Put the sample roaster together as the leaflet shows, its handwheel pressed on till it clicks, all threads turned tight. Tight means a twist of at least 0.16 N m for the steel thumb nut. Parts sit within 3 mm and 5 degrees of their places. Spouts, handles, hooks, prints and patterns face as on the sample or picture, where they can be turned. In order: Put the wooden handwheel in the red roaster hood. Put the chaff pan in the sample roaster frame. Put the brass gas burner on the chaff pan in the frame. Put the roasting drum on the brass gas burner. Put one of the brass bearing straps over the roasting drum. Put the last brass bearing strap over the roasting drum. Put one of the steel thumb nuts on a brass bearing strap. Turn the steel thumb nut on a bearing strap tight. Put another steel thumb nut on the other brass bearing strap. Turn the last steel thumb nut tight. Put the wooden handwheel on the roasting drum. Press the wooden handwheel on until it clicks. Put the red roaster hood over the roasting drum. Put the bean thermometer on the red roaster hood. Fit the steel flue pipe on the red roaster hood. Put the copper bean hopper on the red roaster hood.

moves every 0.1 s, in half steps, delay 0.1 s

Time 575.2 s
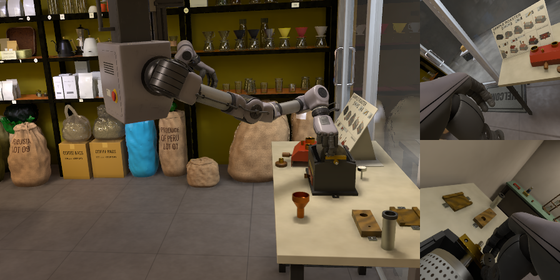C516 R603626621500600500512500401018t510527623i522559625m505562625r488543556l472540551e525579612 L489582758500600499412499453040t515481624i523426625m505425626r487425622l466425609e410590735

Rt499500500
R498498502t500500499i500500499m500501500
Rt500498499i500501499m500503499
Rt502494500i501508500m500508500r500499503l500499502
Rt504494501i501511500m500508500r500498506l500499504
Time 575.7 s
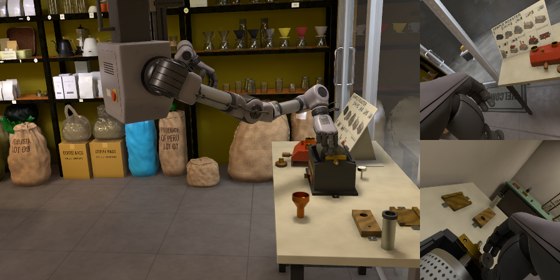C516 R602625622500600500511500401024t509525623i522563625m505564625r488543556l472540551e525579613 L489582758500600499412499453040t515481624i523426625m505425626r487425622l466425609e410590735

Rt504497501r500497507l500499504
Rt503501501i500503500m500502500r500499506l500499505
R500488500t502502501r500500504l500499504
R500470500r500500503l500499504
R502454494500494500500t501501500
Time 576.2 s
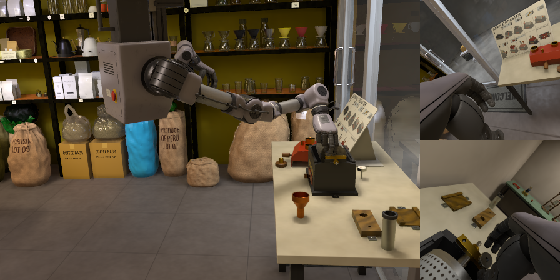C516 R602623622500600500512500401035t514522625i523572625m505571625r489540565l473538558e525579613 L489582758500600499412499453040t515481624i523426625m505425626r487425622l466425609e410590735

R500448486500484500500r500500501
R497452472500468500500
R497466456500450500500
R494472444498438500500
R494472440498434500500
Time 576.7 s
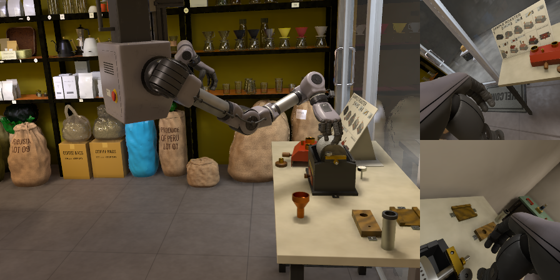C516 R602611614500600501540501409034t515523624i523571625m505571625r489540566l473538559e522588609 L489582758500600499412499453040t515481624i523426625m505425626r487425622l466425609e410590735

R494472444500434500500
R496470444500434500500
R494470442498434500500
R494470442498432500500
R492468444500432500500
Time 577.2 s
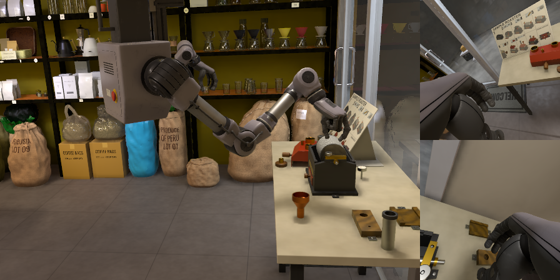C516 R600603599500600500587500450034t515523624i523571625m505571625r489540566l473538559e517604594 L489582758500600499412499453040t515481624i523426625m505425626r487425622l466425609e410590735

R486464446500434500500
R476458447500436502500
R466450449502436502500
R458442451502434500500
R452440454500436500500
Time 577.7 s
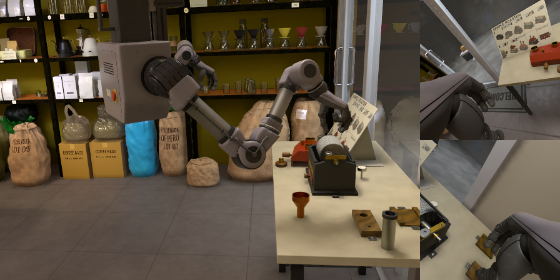C516 R594592584500600500599500510034t515523624i523571625m505571625r489540566l473538559e522606565 L489582758500600499412499453040t515481624i523426625m505425626r487425622l466425609e410590735

R453448464500446502500
R463460475502462502500
R477474485504476502500
R492490494
hold
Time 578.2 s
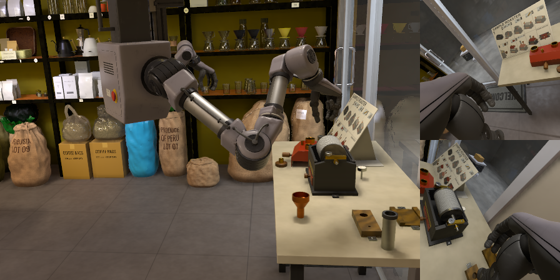C516 R584581576501600499588500548034t515523624i523571625m505571625r489540566l473538559e522590523 L489582758500600499412499453040t515481624i523426625m505425626r487425622l466425609e410590735

hold
hold
R502500498500500502500 B500500497
B501500487
B502499472
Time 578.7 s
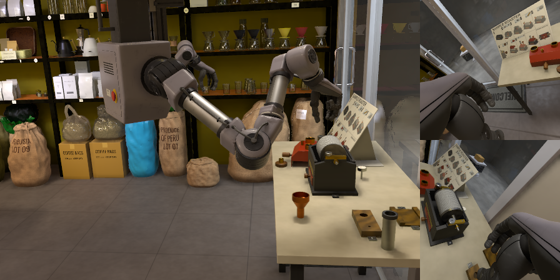C516 R584581576499600500588500547034t515523624i523571625m505571625r489540566l473538559e522589521 L490582758500600499411499454040t515481624i523426625m505425626r487425622l466425609e410590735

R502498500 B503499458
B504498446
B505498437
B505498431
B505498428
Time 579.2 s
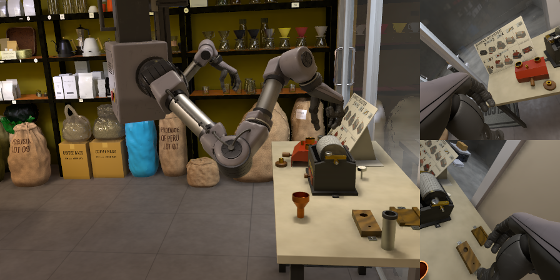C516 R577581547500600500596500529034t515523624i523571625m505571625r489540566l473538559e508589507 L519582743499600499404499472040t515481624i523426625m505425626r487425622l466425609e434591737

B505498428
B505498432
B505499438
B504499447
B503499458
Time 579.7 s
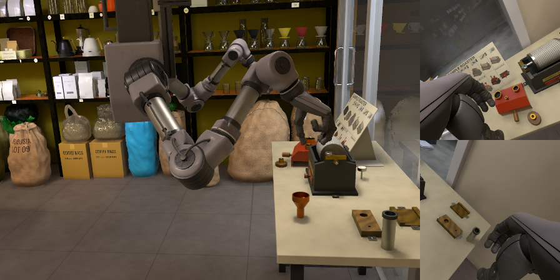C516 R559581511500600501600500503034t515523624i523571625m505571625r489540566l473538559e481589490 L553582716499600500400499497040t515481624i523426625m505425626r487425622l466425609e470591731

B502499472
B501499486
hold
hold
hold
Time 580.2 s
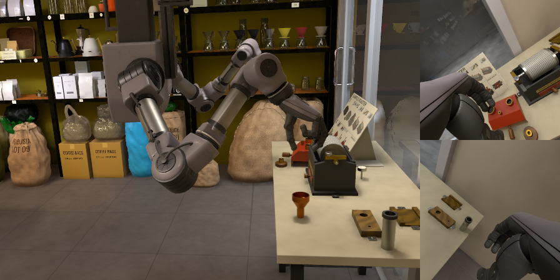C516 R553581502500600500600500496034t515523624i523571625m505571625r489540566l473538559e471589485 L561582707499600500400499504040t515481624i523426625m505425626r487425622l466425609e482591726

hold
hold
Lt500502501i500498501
Lt500509502i501489502m500494501r501509496l501503500
Lt500520501i502478501m500483501r502526482l504518494
Lt500526498i502477499m500474500r502533462l507534478
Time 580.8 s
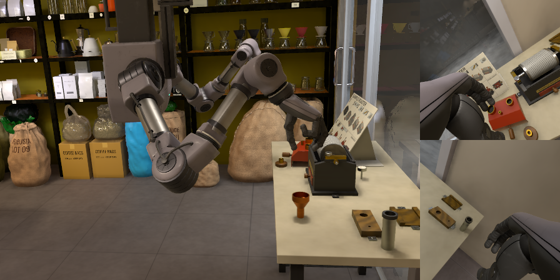C516 R553581502500600500600500496034t515523624i523571625m505571625r489540566l473538559e471589486 L561582707499600499400499504051t515486626i524418627m505422626r487431619l467427609e482590727

Lt500522497i502480497m500475499r501523455l506533457
Lr500510467l503517459
Lr500502485
Lr500501493l500499491
Lt500495501i500501500m500500499r500499495l500500497
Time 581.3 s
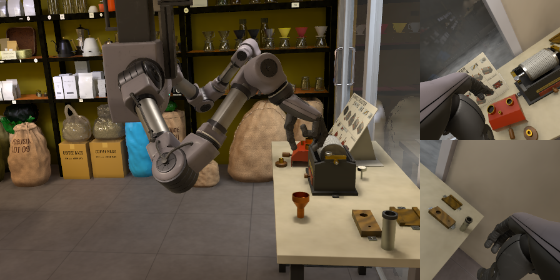C516 R553581502500600500600500496034t515523624i523571625m505571625r489540566l473538559e471589486 L561582707499600500400499504096t515512623i526394624m505394626r489461570l473462562e482590727

L503516501500492500500t500491501i500504501m500504499r500499497
L506538499500480500500t500489501i499507501m500507500
L510564496500466500500t500489500i499509500m500510500
L512584497500454500500t500490500i499510500m500511500
L513600499500448500500t500489500i499510500m500511500
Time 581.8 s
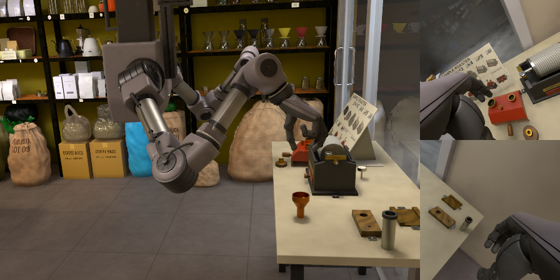C516 R553581502500600500600500496034t515523624i523571625m505571625r489540566l473538559e471589486 L563592707500600499401500485080t515498624i525404625m505403625r489460566l473463560e483599719

L515606498502444499500t500489500i499510500m500511500
L514608496503442501500t500491500i499511500m500511500
L513606494503444501500t500494500i499511500m500511500
L515606498503444501500i499511500m500511500
L513606499503442501500t500497500i500505500m500505500
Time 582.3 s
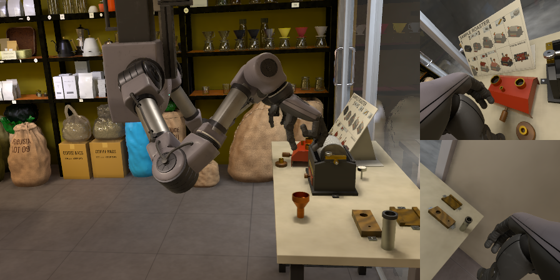C516 R553581502500600500600500496034t515523624i523571625m505571625r489540566l473538559e471589486 L567620706500600499422499437050t515485624i523420625m505420625r489460566l473463560e482618688

L515600498503446501500t500497500i500504500m500504500
L515598498502448499500t500497500
L513578499502458499500t500497500i500503500m500502500r500500499l500500499
L509556499502470499500t500501500i500500501m500500501r500500499
L504532500502482499500t499500500i500499500m500499500r500499500
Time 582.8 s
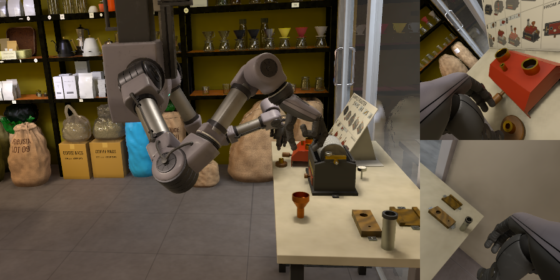C516 R553581502500600500600500496034t515523624i523571625m505571625r489540566l473538559e471589486 L571644705500600500457500410040t515481624i523426625m505426625r489460566l473463559e482621673

L500512500t500499500i500499500m500499500r500500501
Lm500501500l500500501
L500500500500500500500t500499500m500501500
hold
L500514500
L500532500
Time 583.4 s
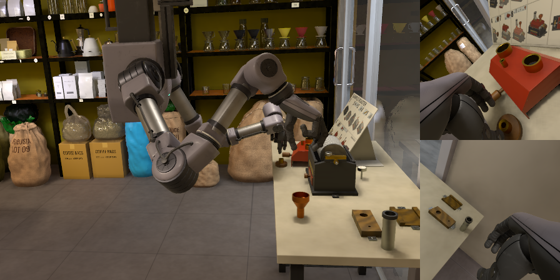C516 R553581502500600500600500496034t515523624i523571625m505571625r489540566l473538559e471589486 L571647705500600500463500407040t515481624i523425625m505426625r489460567l473463560e483621671

L500542500
L500544500
L500540500
L500530500
L500518500
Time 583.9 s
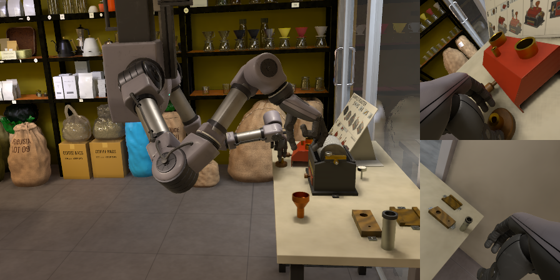C516 R553581502500600500600500496034t515523624i523571625m505571625r489540566l473538559e471589486 L571658705500600500462500407040t515481624i523425625m505426625r489460567l473463560e481622670

hold
hold
Li500501500m500501500
Lt500496500i500505500m500504500
Lt500495500m500505500
Li499505500m500505500
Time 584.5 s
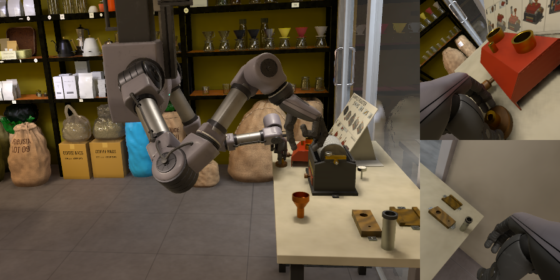C516 R553581502500600500600500496034t515523624i523571625m505571625r489540566l473538559e471589486 L571660705500600500462500407036t515479624i523428626m505428625r489460567l473463560e481622670

Lt500496500i499506500m500505500
Lt500496500m500505500
Lt500496500i499506500m500505500
Lt500496500i499506500m500505500
Lt500495500i499506500m500505500
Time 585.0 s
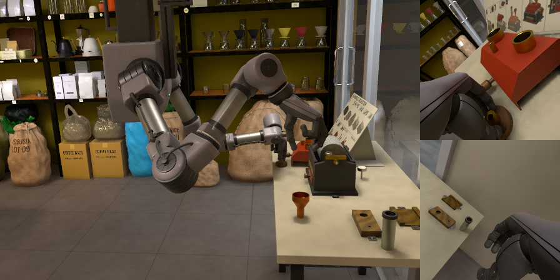C516 R553581502500600500600500496034t515523624i523571625m505571625r489540566l473538559e471589486 L571660705500600500462500407022t515473624i522436626m505436625r489460567l473463560e481622670

Lt500495500i499506500m500505500
Lt500500499i500501500m500505500
Lt500497499i500503499m500501499
Lt501488497i499507498m500504498r500500498l500500498
Lt502481495i499509497m500505497r500500497
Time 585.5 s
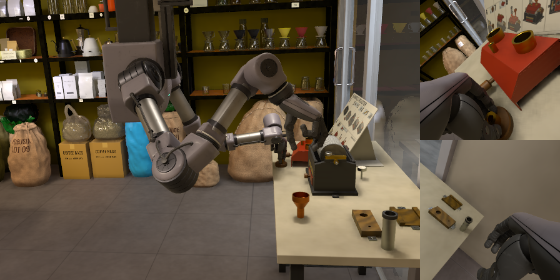C516 R553581502500600500600500496034t515523624i523571625m505571625r489540566l473538559e471589486 L571660705500600500462500407016t515472624i522440626m505441625r489460567l473463560e481622670

Lm500506497l500500497
Li499510497m500507497r500500497
Lt502483495r500500497l500500498
Ll500500498
Lt502482494i499510496m500507497r500500497l500500498
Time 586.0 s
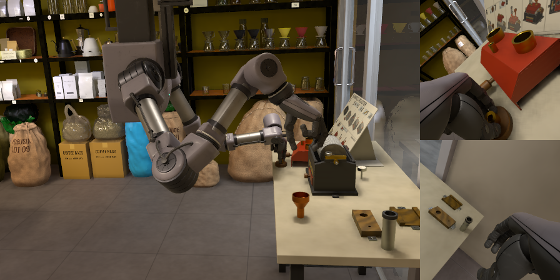C516 R553581502500600500600500496034t515523624i523571625m505571625r489540566l473538559e471589486 L571660705500600500462500407014t514470624i521441626m505441625r489460562l473463556e481622670

Rt500499500i500501500m500501500 Lt503481494m500508497l500500498
R507504515507500500500t500496500i500504500m500504500 L500490500i499511496r500499497l500499498
R518510536519500500500t500492500i501507500m500507500 L500474500t503481494r500499497l500499498
R528518560529500498500t500490500i501510500m500510500 L501450502m500508496l500499498
R537524578538500497500t500489500i501511500m500511500 L501430502t502480494r500499498l500499498
R541528588546500497500t500488500i501511500m500511500 L505428478493508493500t503478492i499513495m500509495
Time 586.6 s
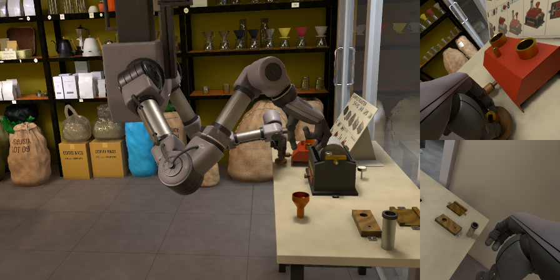C516 R556583510500599513600500496048t515516624i523578625m505578626r489540566l473538559e475593491 L571654705500600500462500407013t515469624i522441626m505441625r488459557l473462553e481621671

R541528592548500498500i501508500m500508500 L511438446484520482500m500509496r500498499l500499499
R542532594548502498500 L512450417477528474500l500499499
R541532592547502499500 L515456411475532471500
R543532596548500498500 L517458407474534469500
R544532593547500496500 L517460407473532468500
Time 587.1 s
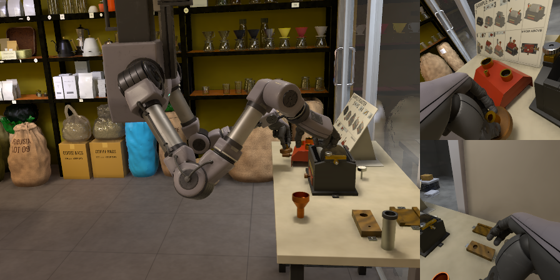C516 R568591536501584554600501496071t514504624i524590625m505590625r489540566l473538559e482606509 L574638689516597484445495417013t515469624i522441626m505441625r488457556l472460551e478623666

R542534594547502496500 L518462404470534467500
R542532594547502496500 L518462404471534469500
R543534596547500496500 L519460406469534470500
R543534596546500497500 L521460406469534472500
R542534594547502499500 L521462406465534477500
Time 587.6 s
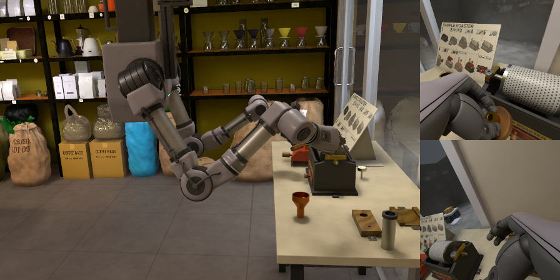C516 R580598564503552586600500497071t514504624i524590625m505590625r489540566l473538559e483616531 L580626662533582453421496439013t515469624i522441626m505441625r488457556l472460551e473625657

R540532590544502498500 L521464409462532481500
R533528576537502498500 L523462408460532485500
R525522555527502497500 L525462404459534488500
R516512530515502498500 L525462401458536489500
R506504510 L527464403458536489500
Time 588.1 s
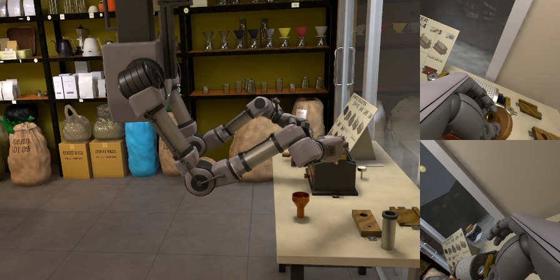C516 R589605586504517598600500496071t514504624i524590625m505590625r489540566l473538559e484618549 L585615636525555420406495468013t515469624i522441626m505441625r488457556l472460551e476623655

L525466409459532491500
L525466409459532491500
L520474426467526492500
L515480445477518493500
L509488469486510497500
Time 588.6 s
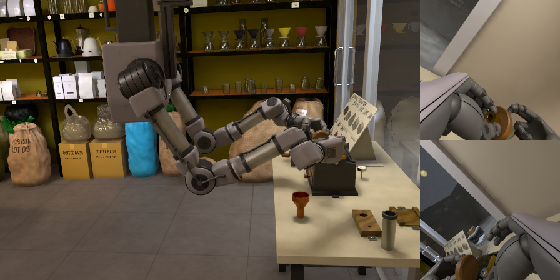C516 R590605588504515599600500496071t514504624i524590625m505590625r489540566l473538559e484618550 L590605610501521402400498499013t515469624i522441626m505441625r488457556l472460551e486618653

hold
L502500499
hold
hold
hold
R502500518504500500500t501501500i500499500
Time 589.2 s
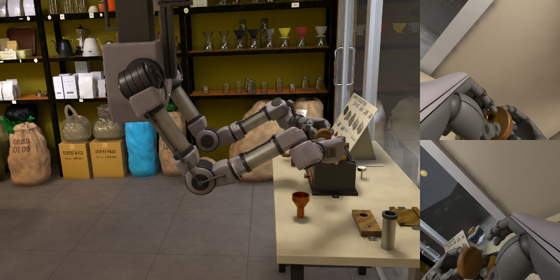C516 R590605588504515599600500496071t514504624i524590625m505590625r489540566l473538559e484618550 L591603606497515401400500503013t515469624i522441626m505441625r488457556l472460551e489617652

R502498537507500500500
R502498544507500500500
R503496538506500501500
R502496529504500500500
R502496522
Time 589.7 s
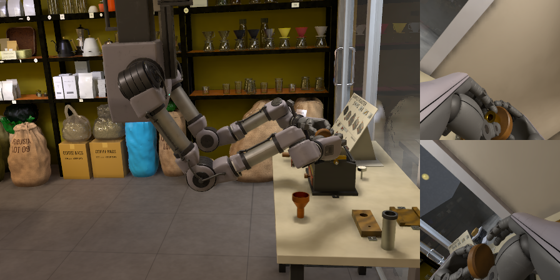C516 R591604597504510599600500496070t515504624i524589625m505590625r489540566l473538559e484618557 L591603606497515401400500503013t515469624i522441626m505441625r488457556l472460551e489617652

R501498513
hold
hold
hold
Rt500503500i500496500m500497500
Rt500505500i499494500m500495500
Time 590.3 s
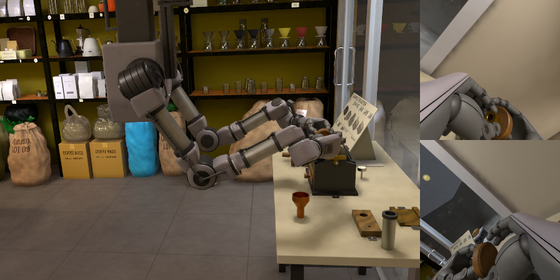C516 R591604599504509599600500496070t515505624i524589625m505590625r489540566l473538559e484618560 L591603606497515401400500503013t515469624i522441626m505441625r488457556l472460551e489617652

Rm500495500
Rt500504500i499495500m500495500
Rt500504500i500495500m500495500
Rt500504500i500495500m500495500
Rt500504500i500495500m500495500
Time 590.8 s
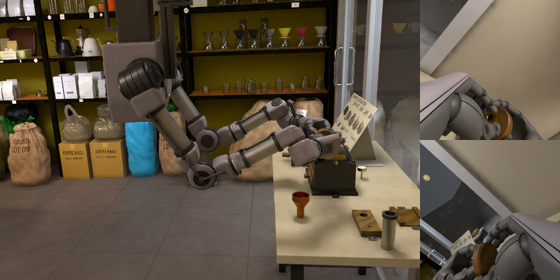C516 R591604599504509599600500496055t515511624i524580625m505582626r489540566l473538559e484618560 L591603606497515401400500503013t515469624i522441626m505441625r488457556l472460551e489617652

Rt500504500i500499500m500495500
Rt500499500m500495500
Rt501516498i499492499m500492498r500500499l500500499
Rt502534492i499483497m500485495r500500497l500500497
Rt504547484i498476495m500478492
Rr500500497
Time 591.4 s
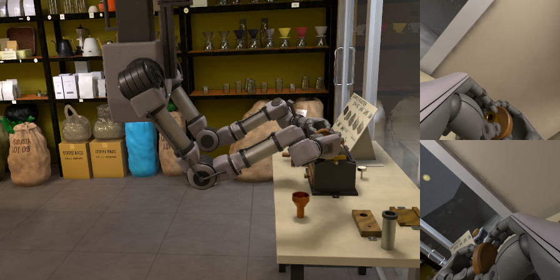C516 R591604599504509599600500496049t515514624i523578625m505578625r489540564l473538557e484618560 L591603606497515401400500503013t515469624i522441626m505441625r488457556l472460551e489617652

Rt505547484i498475494m500476492r500500497l500500498
Rl500500498
Rt505546483r500500497l500500498
Rr500501497l500501498
hold
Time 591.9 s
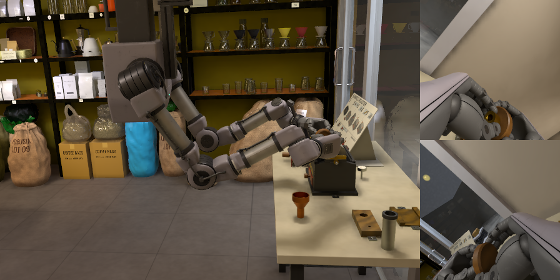C516 R591604599504509599600500496048t515515624i523577625m505577625r489540560l473538554e484618560 L591603606497515401400500503013t514469624i521441626m505441625r488457556l472460551e489617652

Rr500501498l500501498
R498500501
Rr500501498l500501498
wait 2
Lt502489497i499507498m500505498
L501500502t500499500i500501500m500501500
Lt500501500i500499500m500499500
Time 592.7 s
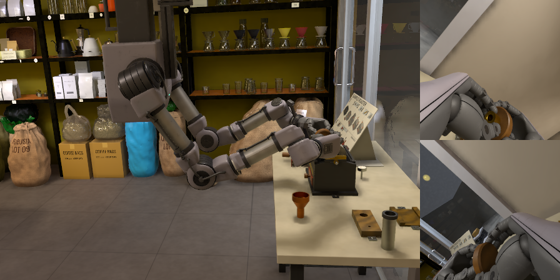C516 R591604599504509599600500496048t515515624i523577625m505578625r488542556l472540551e484618560 L591603606497515401400500503014t514470624i522441626m505441625r488457556l472460551e489617652

hold
Lt500500499i500499500m500499500
Li500499500m500499500
Lt501504500i500495500m500494500
Lt501507500i501490499m500489499r500502504l500501504
Lm500492500r500501505
Lt500502500i500495500r500501505l500501504
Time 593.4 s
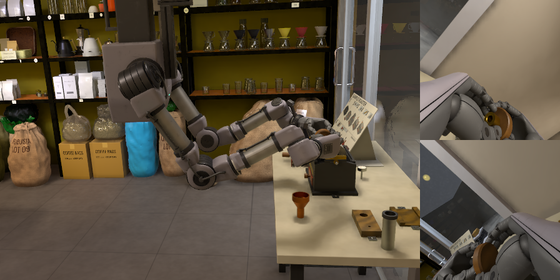C516 R591604599504509599600500496048t514515624i523577625m505578625r488542556l472540551e484618560 L591603607497515401400500503026t515475624i522435626m505434625r488457556l472460551e489617652

Lt500499500r500501506l500501505
Lt500498500
Rt507546483r500501500 Lr500501504l500501504
hold
R504508500498502501500 L500498507
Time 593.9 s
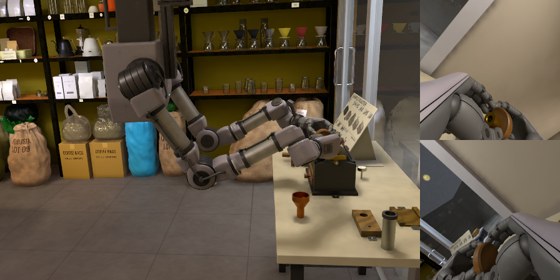C516 R591604599504509599600500496048t514515624i523577625m505578625r488542556l472540551e484618560 L591603607497515401400500503032t515477624i523430626m505430625r489459565l473462559e489617652

R514528500494502501500 L500496526
R525550503491504501500 L499494548502500499500
R536568505487506501500 L497488559506500499500
R543584504484506501500 L490484570516500499500
R546588502481506500500 L480478581528502499500
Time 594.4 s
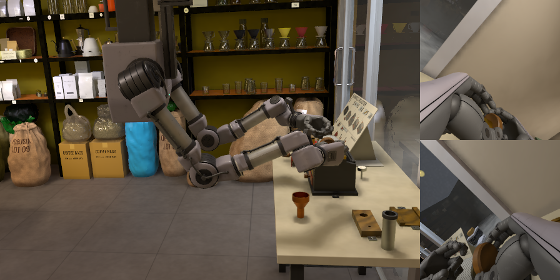C516 R596614600507516599600501493048t515515624i523577625m505578625r488543556l472540551e487616560 L591601615497517402400500503032t515477624i523430626m505430625r489460566l473462560e489618660

R540578501484506501500 L473476588537502498500
R530560502487506501500 L469472593542500500500
R520540502491504501500 L465472595544500498500
R510518501 L465472595544502498500
R504504500498502501500 L467474594546502497500
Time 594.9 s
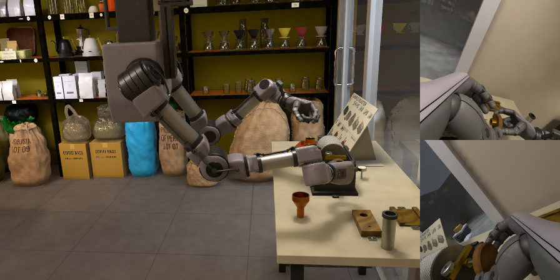C516 R605633600511528595599500489048t515515624i523577625m505578625r488543556l472540551e495611560 L584596639497549413400500503032t515477624i523430626m505430625r489460566l473462560e489616679

R500500500 L468474591544500498500
L468474591544500498500
L467474594544502498500
L466476592544502498500
L466476590542500500500
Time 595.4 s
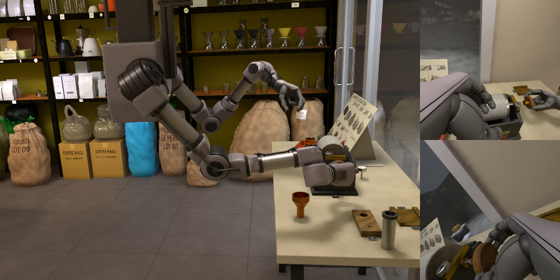C516 R606634600512529595599500488048t515515624i523577625m505578625r488543556l472540551e495611560 L574590666498580440400501503032t515477624i523430626m505430625r489460566l473462560e490608701

L468476591544500498500
L468476591544502498500
L468478588542502500500
L469480586542500500500
L471482575537500498500
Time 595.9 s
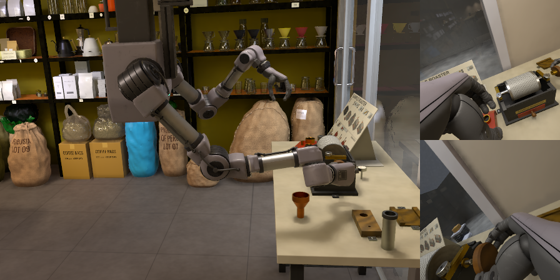C516 R606634600511529595599500488048t515515624i523577625m505578625r488543556l472540551e495611560 L565584693500597477400501504032t515477624i523430626m505430625r489460566l473462560e485596720

L478486556528500499500
L486492537519500500500
hold
L499500503
hold
